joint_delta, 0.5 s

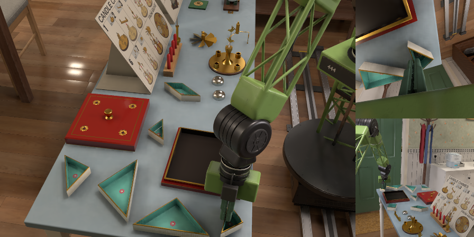R joints -13 44 100 18 23 -43, 912 222 821, 21 17 -96, -64 77 0, 2. Torso joints 554. Base. Camera 1245 539 1574, -39 -61 -69, -84 55 -1

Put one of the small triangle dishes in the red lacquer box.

R501487499486512523498 B500500500
